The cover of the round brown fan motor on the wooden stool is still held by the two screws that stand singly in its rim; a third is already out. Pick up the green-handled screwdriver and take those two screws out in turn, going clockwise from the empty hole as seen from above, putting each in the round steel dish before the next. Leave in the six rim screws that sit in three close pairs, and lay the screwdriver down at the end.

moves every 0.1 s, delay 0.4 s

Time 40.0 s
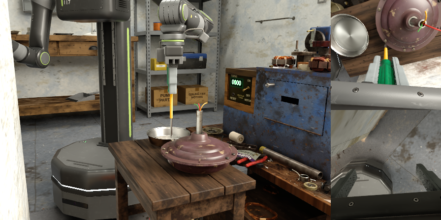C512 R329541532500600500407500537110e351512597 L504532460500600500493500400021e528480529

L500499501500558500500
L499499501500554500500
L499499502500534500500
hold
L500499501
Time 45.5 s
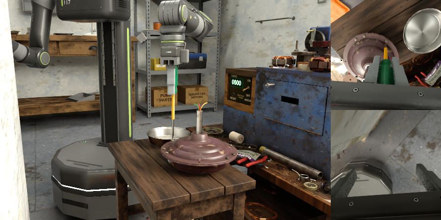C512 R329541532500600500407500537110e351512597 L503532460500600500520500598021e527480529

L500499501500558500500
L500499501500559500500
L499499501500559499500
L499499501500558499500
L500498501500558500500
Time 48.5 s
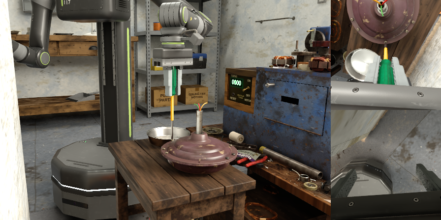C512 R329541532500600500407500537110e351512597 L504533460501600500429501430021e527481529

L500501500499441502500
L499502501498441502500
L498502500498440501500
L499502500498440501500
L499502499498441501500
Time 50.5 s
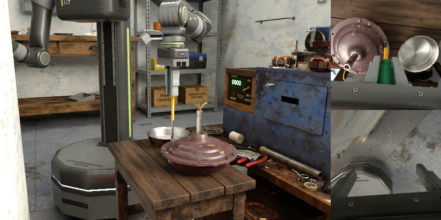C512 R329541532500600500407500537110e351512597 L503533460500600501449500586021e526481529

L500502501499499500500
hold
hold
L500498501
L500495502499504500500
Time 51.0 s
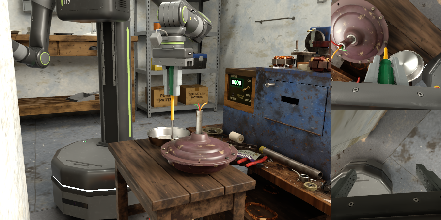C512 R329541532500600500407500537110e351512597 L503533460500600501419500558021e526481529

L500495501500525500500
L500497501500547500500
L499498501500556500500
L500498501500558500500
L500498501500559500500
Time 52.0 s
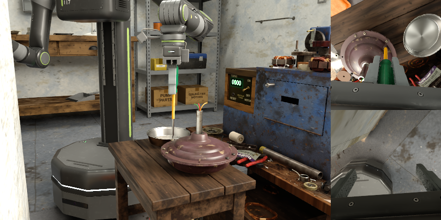C512 R329541532500600500407500537110e351512597 L504532460500600500519500598021e527480529

L501499502500558500500
L500499501500559500500
L499499501500559499500
L498498501500558499500
L500498501500558500500
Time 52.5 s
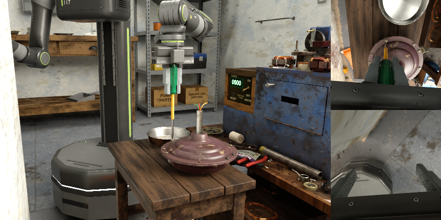C512 R329541532500600500407500537110e351512597 L503532460500600500597500526021e527480529

L500499501500558500500
L500499501500559500500
L500499501500559500500
L499499501500558499500
L499499501500558499500
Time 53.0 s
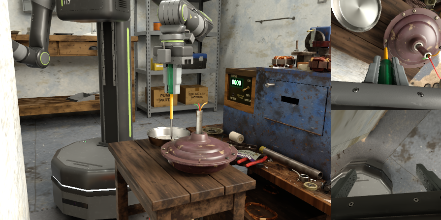C512 R329541532500600500407500537110e351512597 L504532460500600500566500425021e527480529

L500498501500559500500
L500498501500559500500
L500499501500558500500
L499499501500558500500
L499499501500559500500
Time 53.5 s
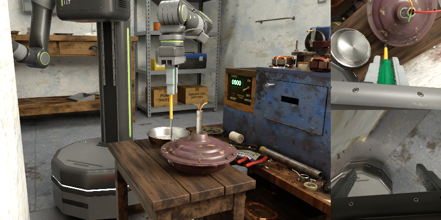C512 R329541532500600500407500537110e351512597 L503532460501600500461500408021e527481529

L500499501500555500500
L500499501500534500500
hold
hold
L500498501500500500500
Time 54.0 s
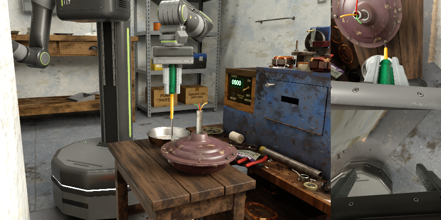C512 R329541532500600500407500537110e351512597 L503532460501600500400501495021e527480529

hold
L499499501
L499502501
L500505501500496500500
L500504502499476500500
L500501502499453500500
L499501500500443500500
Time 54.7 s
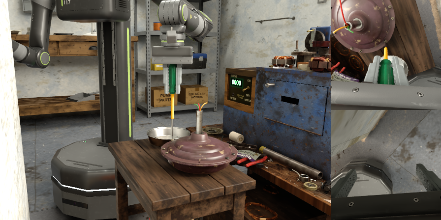C512 R329541532500600500407500537110e351512597 L503532459500600500401500514021e527480529

L500501501500441501500
L500501502499441501500
L500501501499441501500
L499501501499440501500
L497501501499440500500
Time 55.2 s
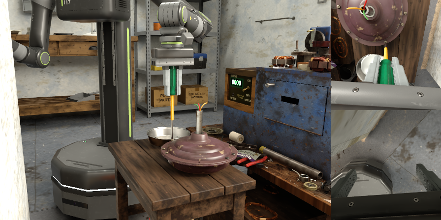C512 R329541532500600500407500537110e351512597 L504533459501600500410501457021e526481529

L499501501499441501500
L499502499499441501500
L498502501498441501500
L499502500498441501500
L499502500498441501500
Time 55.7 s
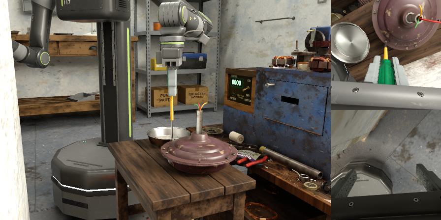C512 R329541532500600500407500537110e351512597 L504533460502600500499500400021e526481529

L499502500498440501500
L498502500497441500500
L499502500497441500500
L501502499498441501500
L501502499498441501500
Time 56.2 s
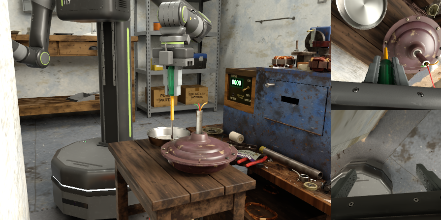C512 R329541532500600500407500537110e351512597 L504533460501600502589500455021e526481529

L500502499498441500500
L499502501497440499500
L500502501497440499500
L501502501498441500500
L501502500499441500500
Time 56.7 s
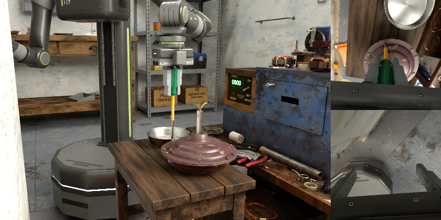C512 R329541532500600500407500537110e351512597 L503533460500600502580499560021e526481529

L499502500499441499500
L499502500499441499500
L501502500499445500500
L500502501499465500500
L500502501499487500500
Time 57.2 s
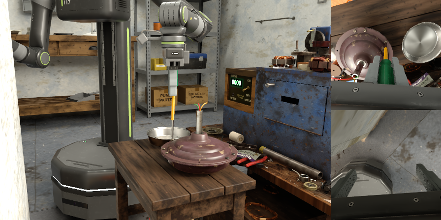C512 R329541532500600500407500537110e351512597 L503533460500600501480499598021e527481529

hold
hold
L500499501
L500496502499504500500
L500495502499525500500
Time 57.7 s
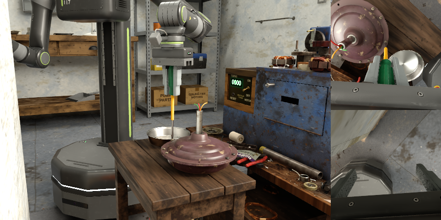C512 R329541532500600500407500537110e351512597 L503533460501600501419500558021e526481529

L500497501500547500500
L500498501500556500500
L499499501500558500500
L500499502500559500500
L500499502500558500500
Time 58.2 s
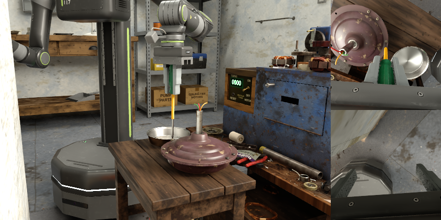C512 R329541532500600500407500537110e351512597 L503532460501600500436501577021e527480529

L500498501500558500500
L499498501500559499500
L499499501500559499500
L500499501500558500500
L500499500501558500500
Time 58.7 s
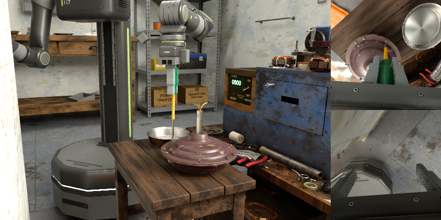C512 R329541532500600500407500537110e351512597 L504532460500600500540500592021e528480530

L499499502500559499500
L500499501500559500500
L500499501500558500500
L500498500500558500500
L499499501500559499500
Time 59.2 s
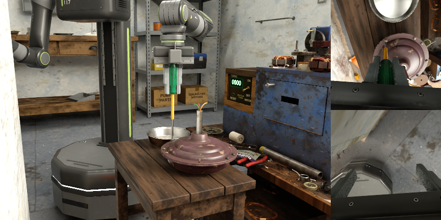C512 R329541532500600500407500537110e351512597 L503532460500600500600500504021e527480529

L499499501500559499500
L499499501500558500500
L500498501500558500500
L500498501500559500500
L500499501500559500500
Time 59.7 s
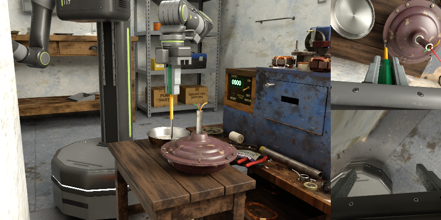C512 R329541532500600500407500537110e351512597 L503532460501600500547500412021e527480529

L500499501500558500500
L500499501500558500500
L500499501500559500500
L499499501500559500500
L499499501500554500500
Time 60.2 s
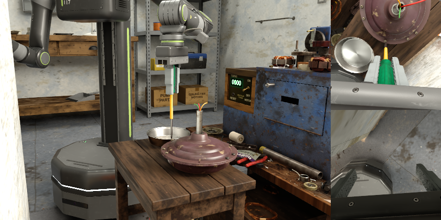C512 R329541532500600500407500537110e351512597 L503532459501600500441500419021e527480529

L499498501500533500500
L500498503499512500500
hold
L500499501500500500500
hold
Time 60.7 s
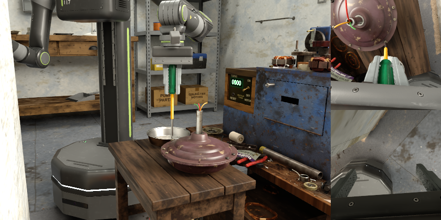C512 R329541532500600500407500537110e351512597 L503532459501600500400501510021e527480529

hold
L499502501
L500504501500496500500
L500503501500475500500
L500502501500453500500
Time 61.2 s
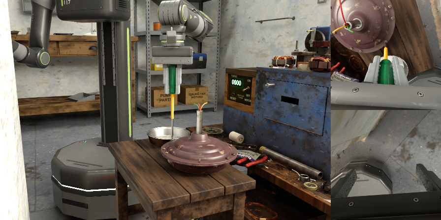C512 R329541532500600500407500537110e351512597 L503532460501600500401501514021e527480529

L499502502499443500500
L499502502499441500500
L500502502499441501500
L499502500500441501500
L499502500500441501500
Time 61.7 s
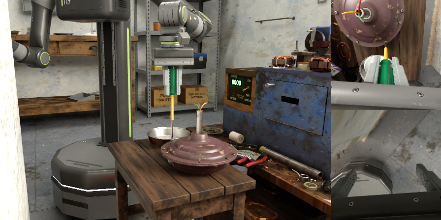C512 R329541532500600500407500537110e351512597 L503533460501600500405501468021e527481529

L499502501499440501500
L499502502498441501500
L499502501498441501500
L499502500499441501500
L499502499499440501500
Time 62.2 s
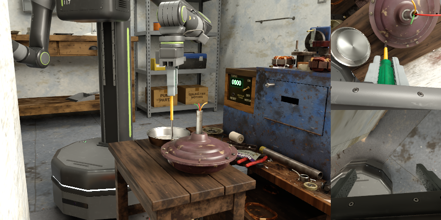C512 R329541532500600500407500537110e351512597 L504533460502600501487501401021e526481529

L499502500498440501500
L500502501497441501500
L499502501497441500500
L499502500498441500500
L499502499498441500500
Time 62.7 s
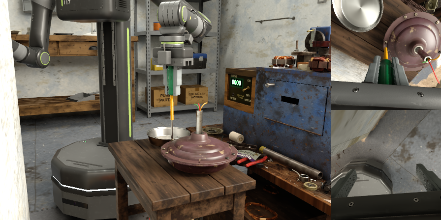C512 R329541532500600500407500537110e351512597 L504533460501600502584500446021e526481529

L499502499498440500500
L500502499498440500500
L500502501497441500500
L501502501497441500500
L501502500498441500500
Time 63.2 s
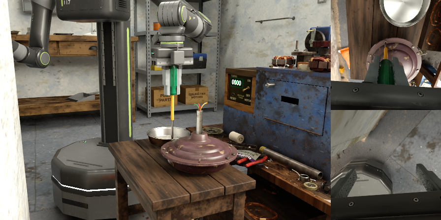C512 R329541532500600500407500537110e351512597 L503533460501600501586498551021e526481529

L501502499499441500500
L501502500499440500500
L500502501498440499500
L500502502498445499500
L501502501499465500500
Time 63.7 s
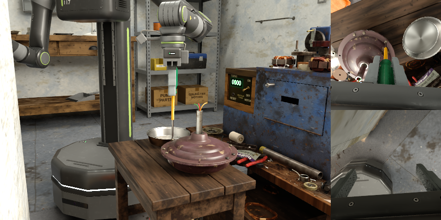C512 R329541532500600500407500537110e351512597 L503533460500600501492499600021e527481529

hold
hold
hold
L500498501
L499494501499504499500
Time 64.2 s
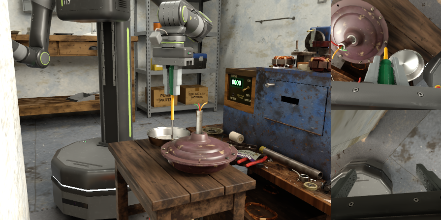C512 R329541532500600500407500537110e351512597 L503533460500600500419500558021e527481529

L500494502499524500500
L500496502500546500500
L500498501500556500500
L500499501500558500500
L500499501500558500500
L500499501500559500500
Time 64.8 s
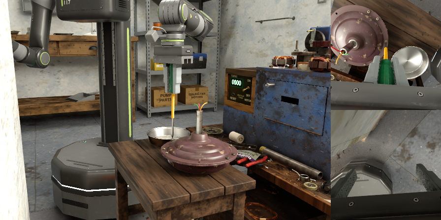C512 R329541532500600500407500537110e351512597 L504531460500600500436501577021e528480529

L499498501500559499500
L499498501500558499500
L500499501500558500500
L500499502500559500500
L499499502500559499500
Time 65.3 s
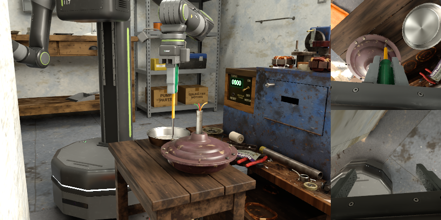C512 R329541532500600500407500537110e351512597 L504531460500600500541500591021e528480529

L499499501500558499500
L500499499501558500500
L500499500501558500500
L500499501500559500500
L500499503499559500500
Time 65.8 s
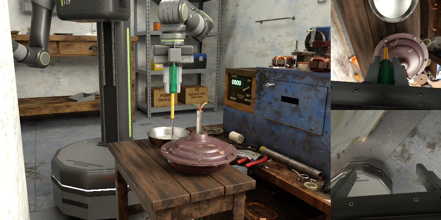C512 R329541532500600500407500537110e351512597 L503531460501600499600499503021e528480530

L500498502499558500500
L499498501500558499500
L499499501500559499500
L500499501500559500500
L500499501500558500500
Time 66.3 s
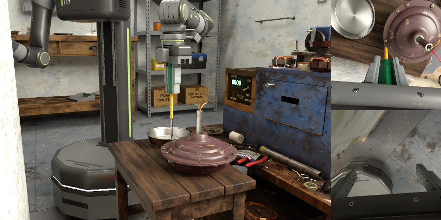C512 R329541532500600500407500537110e351512597 L504531460500600500547500412021e528480529

L500499501500558500500
L499499501500559500500
L500498500500559500500
L500498501500558500500
L500499501500554500500
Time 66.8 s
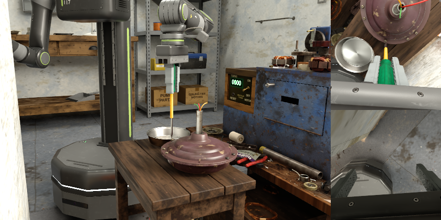C512 R329541532500600500407500537110e351512597 L504531460500600500442500419021e528480529

L499499501500534500500
L499499501500512500500
hold
hold
L500502501
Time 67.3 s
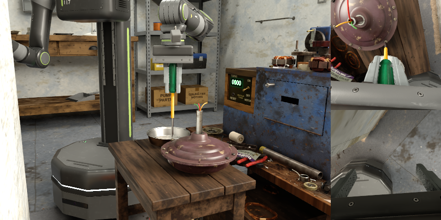C512 R329541532500600500407500537110e351512597 L504531460500600500400500510021e528480529

L500506502499496500500
L499504502499475500500
L500501501500453500500
L499501501500443500500
L499501501500441500500
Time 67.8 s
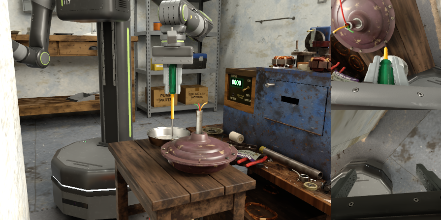C512 R329541532500600500407500537110e351512597 L504532460500600500401500513021e527480529

L500501502499441501500
L499501501499441501500
L499502500500441501500
L499502500500440501500
L499502500499440501500
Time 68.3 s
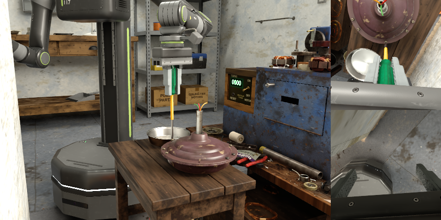C512 R329541532500600500407500537110e351512597 L504533460501600500421501438021e527481529

L499502501498441501500
L498502501498441500500
L498502501498441500500
L499502500498441501500
L499502500498440501500
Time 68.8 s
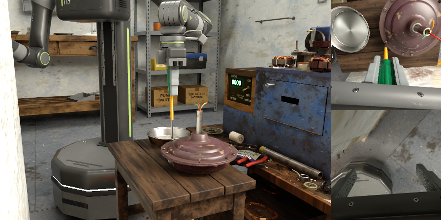C512 R329541532500600500407500537110e351512597 L504533460501600501532501405021e527481529

L500502500498440501500
L500502500498441501500
L499502499498441500500
L500502500498440500500
L500502500498440500500
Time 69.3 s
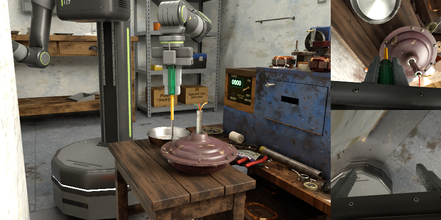C512 R329541532500600500407500537110e351512597 L503533460501600501599499487021e527481529

L500502500498441500500
L501502501498441500500
L501502501498440500500
L499502500499440499500
L499502500499440499500
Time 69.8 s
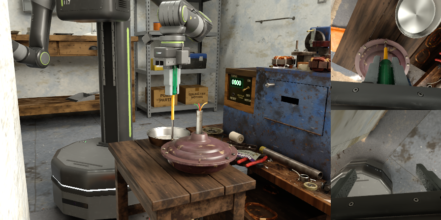C512 R329541532500600500407500537110e351512597 L503533460500600501555499583021e527481529

L501502500499441500500
L501502500499445500500
L501502501499465500500
hold
hold
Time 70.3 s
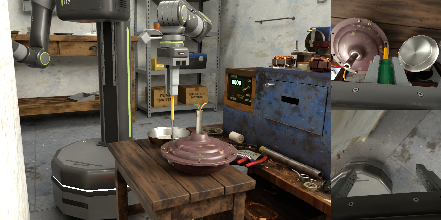C512 R329541532500600500407500537110e351512597 L503533460501600500449500586021e527481529

L500502501
hold
L500498501
L500495502499503500500
L500494501500524500500
L499496501500547499500
L499498501500556499500
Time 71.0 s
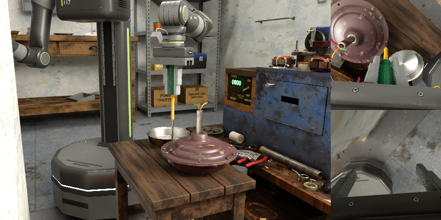C512 R329541532500600500407500537110e351512597 L503533460500600500419500558021e527481529

L500499501500558500500
L500499501500558500500
L500499502500558500500
L500499502500559500500
L500499501500559500500
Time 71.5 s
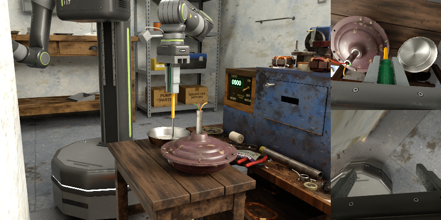C512 R329541532500600500407500537110e351512597 L503531460501600500464501593021e528480529

L499499501500558499500
L499498501500558499500
L499498501500558499500
L500499499501559500500
L500499500501559500500
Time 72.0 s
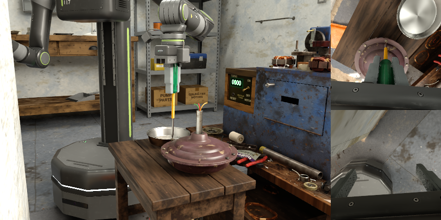C512 R329541532500600500407500537110e351512597 L504531460500600500568500573021e528480530

L500499501500558500500
L501499503499558500500
L500498501500559500500
L499498501500559499500
L498499501500558499500
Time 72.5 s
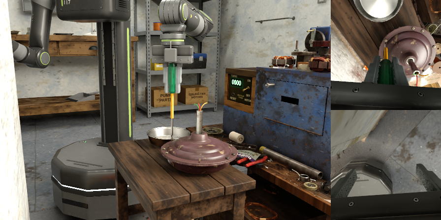C512 R329541532500600500407500537110e351512597 L503531459500600500596500471021e527480529

L500499501500558500500
L500499501500559500500
L500499501500559500500
L499499501500558500500
L499498501500558500500
